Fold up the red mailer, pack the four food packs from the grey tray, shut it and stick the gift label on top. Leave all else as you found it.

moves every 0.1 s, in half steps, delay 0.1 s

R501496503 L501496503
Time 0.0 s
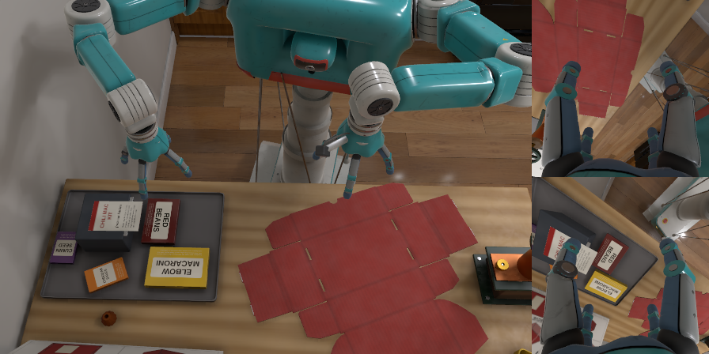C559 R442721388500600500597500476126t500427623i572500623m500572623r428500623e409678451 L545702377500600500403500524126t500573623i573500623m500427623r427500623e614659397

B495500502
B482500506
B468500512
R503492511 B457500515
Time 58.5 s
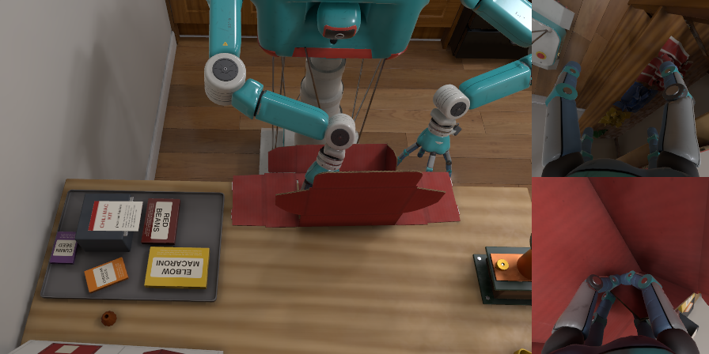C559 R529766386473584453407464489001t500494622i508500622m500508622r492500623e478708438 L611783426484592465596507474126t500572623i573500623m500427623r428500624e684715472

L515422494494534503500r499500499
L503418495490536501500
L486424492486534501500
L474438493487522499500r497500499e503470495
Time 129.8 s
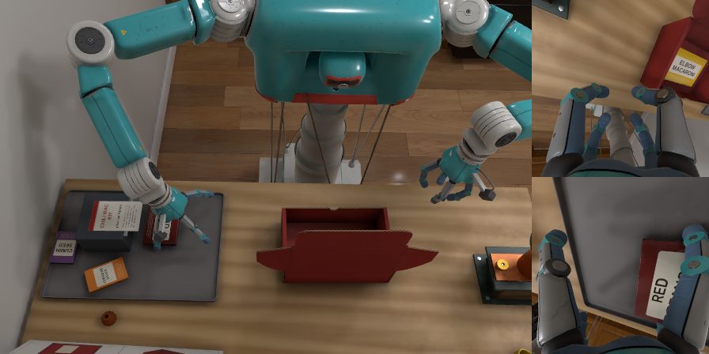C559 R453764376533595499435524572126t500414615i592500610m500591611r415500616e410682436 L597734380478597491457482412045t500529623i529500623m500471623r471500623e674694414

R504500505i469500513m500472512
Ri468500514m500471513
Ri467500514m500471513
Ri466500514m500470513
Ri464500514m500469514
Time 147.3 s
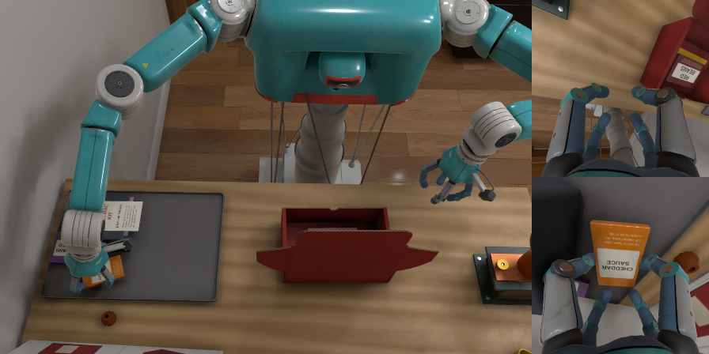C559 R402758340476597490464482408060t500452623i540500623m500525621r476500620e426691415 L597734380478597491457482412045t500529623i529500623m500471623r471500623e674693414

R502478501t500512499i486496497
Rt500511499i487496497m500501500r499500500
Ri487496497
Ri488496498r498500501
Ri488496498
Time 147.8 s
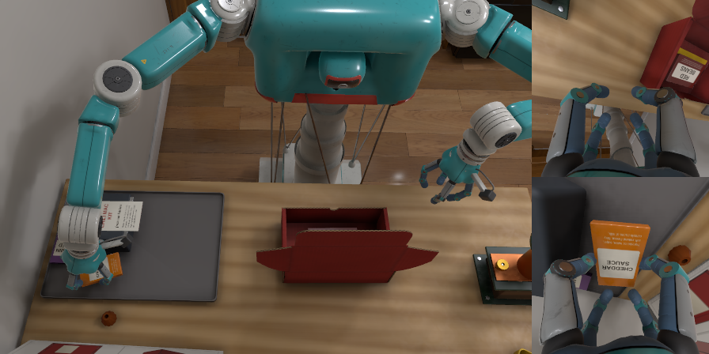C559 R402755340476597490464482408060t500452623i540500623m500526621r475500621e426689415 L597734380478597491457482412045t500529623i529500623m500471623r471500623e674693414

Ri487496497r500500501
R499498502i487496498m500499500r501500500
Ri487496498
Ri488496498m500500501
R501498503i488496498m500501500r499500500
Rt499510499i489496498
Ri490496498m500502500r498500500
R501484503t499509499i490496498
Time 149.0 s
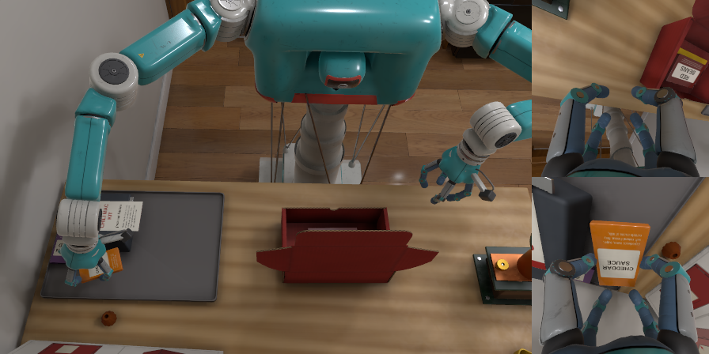C559 R405745341476597491464482409061t500452623i541500623m500526621r474500621e424683417 L597734380478597491457482412045t500529623i529500623m500471623r471500623e674693414

R569452511500506500500i488495498
R584474513500508500500i488495498m500501500e504472500
R598488513500510500500i489496498r499500500e512474495
R613494515501510498500t500509499i489496498
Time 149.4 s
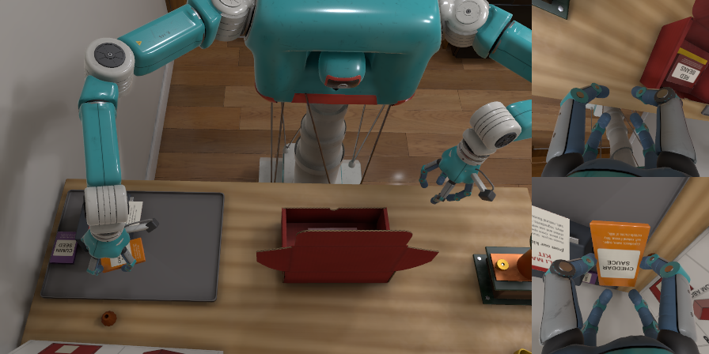C559 R424738343475596492459482411061t500452623i541500623m500527621r474500621e425676418 L597734380478597491457482412045t500529623i529500623m500471623r471500623e674694414

R624498516501510498500i489496498m500501500
R630498518500510500500i489496498
R638498520500512500500i489496498
R643496518500512500500i489496498
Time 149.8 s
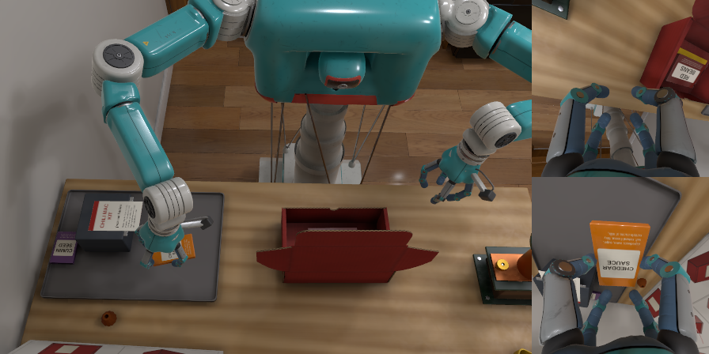C559 R456739347475597494451482415062t500452623i541500623m500527621r474500621e432674412 L597734380478597491457482412045t500529623i529500623m500471623r471500623e674694414

R645496519500512500500i489496498m500499500
R647496520500512500500i488496498
R647496520501512498500i488496498e585496458
R645496519498512499500i488496498
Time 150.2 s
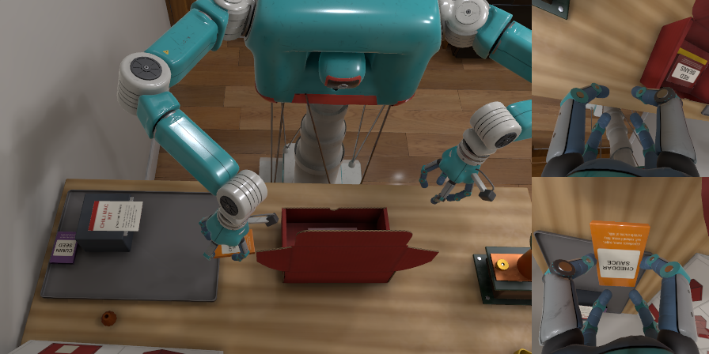C559 R489738351475597497443483420061t500452623i541500623m500527621r473500621e449674403 L597734380478597490457482412045t500529623i529500623m500471623r471500623e674693414

R640498521498512499500i489496498
R633498519500512500500i489496498m500501500
R627496518500512500500t500509500i489496498
R617498517500510500500i489496498
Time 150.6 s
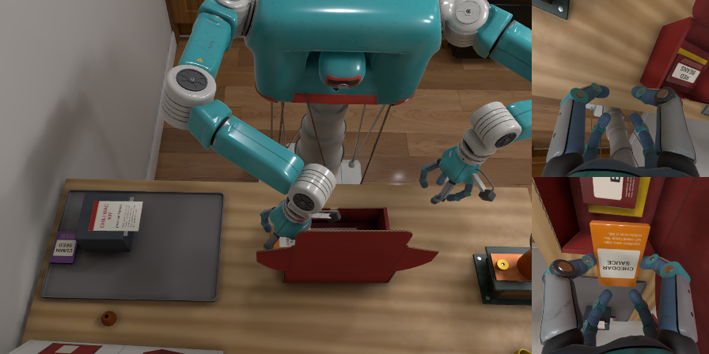C559 R515739354474597499437482425061t500452623i541500623m500527621r473500621e471675397 L597734380478597491457482412045t500529623i529500623m500471623r471500623e674693414

R604500515500508500500i489496498
R590514511498506499500t500510500i487496498m500499500r501500500
R577534511498506499500t499511499i486495497m500497499r503500499
R559550510t499512499i485495497
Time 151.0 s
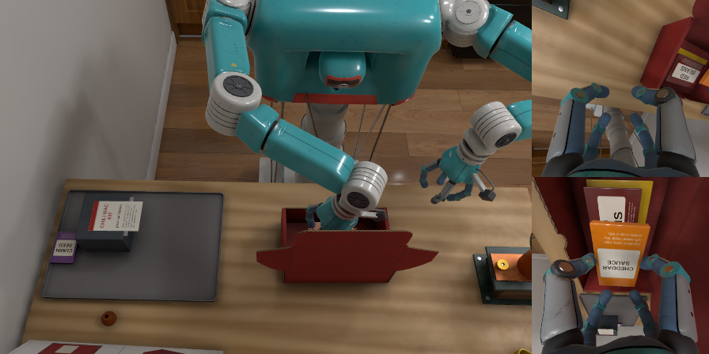C559 R536743357474597500433482428061t500452623i541500623m500527621r474500621e490680396 L597734380478597491457482412045t500529623i529500623m500471623r471500623e674693414

R540558506500504500500i485495497
R523556504i486495498m500499500
R510542503t499511499i487495498r499500500
R503526504t500505500i493498499r499500500
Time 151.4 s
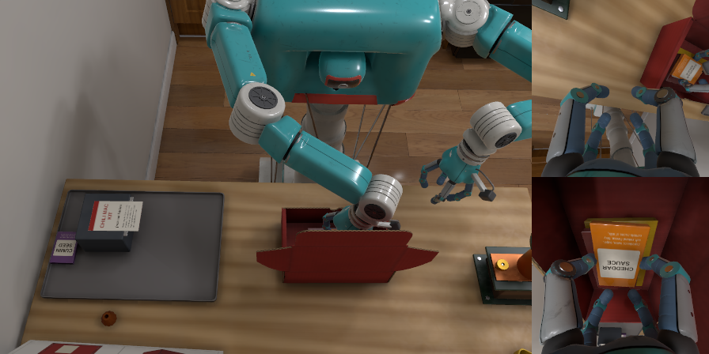C559 R542756358474596501431482429059t500452623i541500623m500525620r476500620e498688397 L597734380478597491457482412045t500529623i529500623m500471623r471500623e674693414

Rt500499500i499500500r499500500
Rt500498500i501500500m500502500r499500500
Rt500498500i503500500m500504500r497500500
Rt500497500i504500500m500505500r496500500
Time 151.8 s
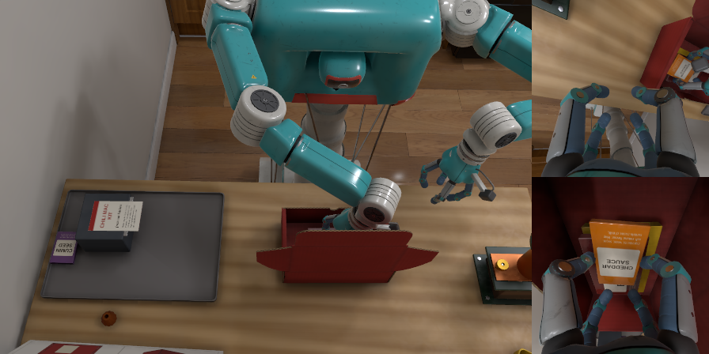C559 R542756358474597501431482429063t500449623i543500623m500526620r475500620e498689397 L597734380478597491457482412045t500529623i529500623m500471623r471500623e674693414

Rt500493500i508500500m500514502r486500502
Rt500488500i512500500m500525503r474500503
Rt500493500m500524503r475500503
Rt500499500i506500500m500517501
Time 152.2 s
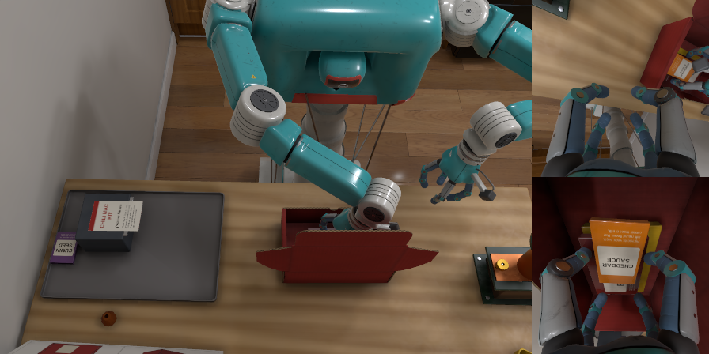C559 R542756358474597501431482429094t500439623i553500623m500547624r453500623e498689397 L597734380478597491457482412045t500529623i529500623m500471623r471500623e674693414

R499498502t500504500r491500500
Rt500505500
Rm500502500
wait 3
R500482500
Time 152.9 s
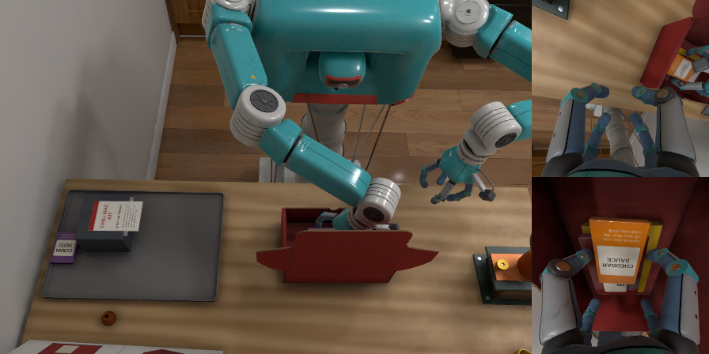C559 R542756358474597501431482429097t500445623i555500623m500555624r445500623e498689397 L597734380478597491457482412045t500529623i529500623m500471623r471500623e674693414

R499466502t500504500i496500500m500497500r503500500
R496450503498502499500t500512500i488500500m500489500r511500500
R489440503
R476438505497506501500t500508500i488500500m500489500r511500500
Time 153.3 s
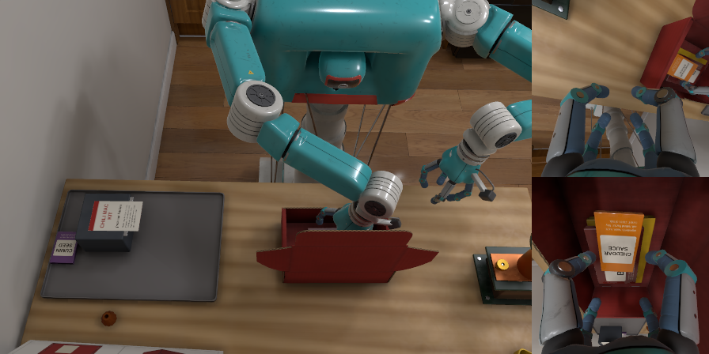C559 R540745358474597500430482431078t500455623i546500623m500546624r454500623e495683397 L597734380478597491457482412045t500529623i529500623m500471623r471500623e674693414

R464444507496510500500t500504500i488500500m500489500r512500500
R448464507494514499500t500503500i488500500m500488500r512500500
R433486509494518499500t500506500i488500500m500488500r512500500
R418498512492522498500t500512500i488500500m500487500r513500500
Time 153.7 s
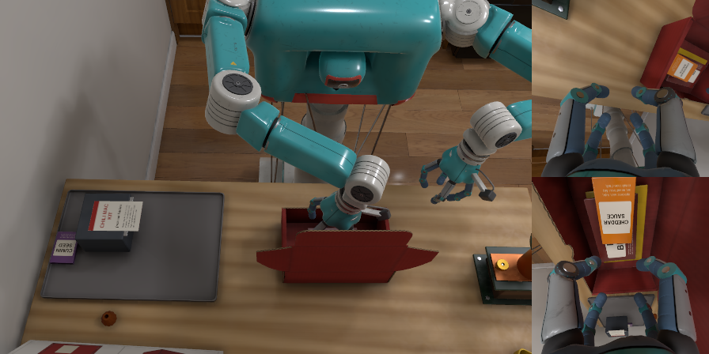C559 R527739359475597499422479440060t500460623i532500623m500533624r467500624e482676396 L597734380478597491457482412045t500529623i529500623m500471623r471500623e674693414

R405498514490526497500t500512500i488500500m500487500r513500500
R394496514489528496500t500513500i487500500m500486500r513500500e392480517
R387498515489530496500t500513499i487500499m500486499r514500499e389482527
R378498517489532496500t500513499i489500499m500493499r510500499e387484538
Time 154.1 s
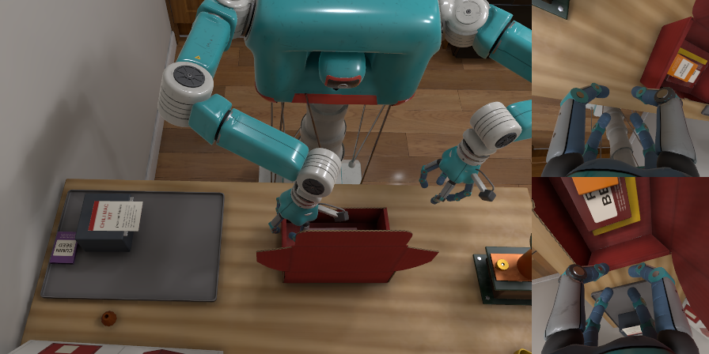C559 R507739362477597496412478458032t500475623i520500624m500520624r480500624e458672400 L597734380478597491457482412045t500529623i529500623m500471623r471500623e674694414

R371498517490534494500t500513499i494500499m500493499e386488549
R367496517488536493500t500506500i499500499m500498499r502500499e386492560
R361496519488538493500t500502498i494500497m500491497r507500497e392494570
R359496520488540493500t500502500i498500500m500497500r502500500e401496580
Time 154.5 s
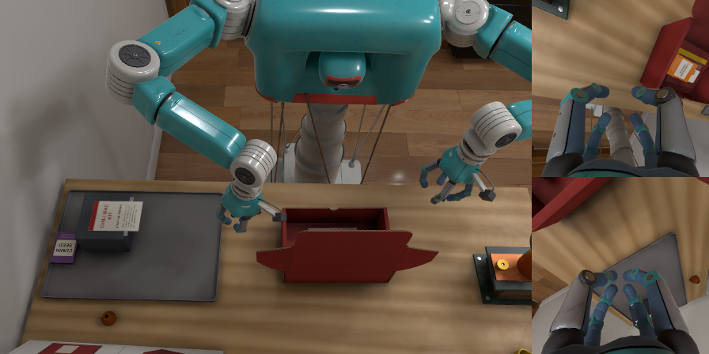C559 R477739365481598493403480486015t500485622i514500622m500514622r486500622e433670413 L597734380478597491457482412045t500529623i529500623m500471623r471500623e674693414

R357496519488540493500i498500499m500497499r502500499e406498590
R357498519488538493500t500505499i495500498m500495498r505500498e420500590
R357498519488538493500t500501501i500500501m500501501r500500501
R360498518488538493500t500501500i499500500m500498500r501500500
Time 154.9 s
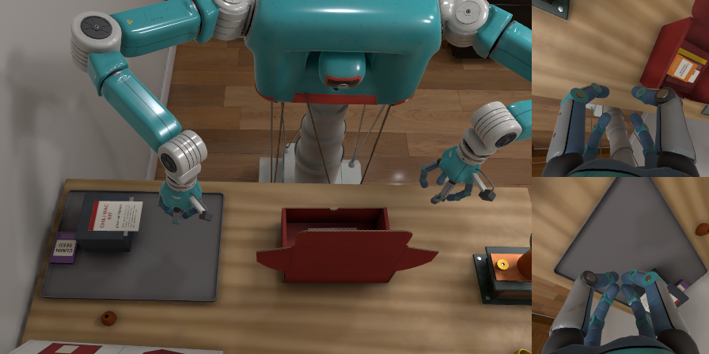C559 R445739369484598488402486517007t500489622i510500621m500509621r490500621e414670433 L597734380478597491457482412045t500529623i529500623m500471623r471500623e674693414

R364498518489538491500t500499501i503500502m500503502r497500502
R367496517489536491500
R372496516489534491500
R382496514490532492500
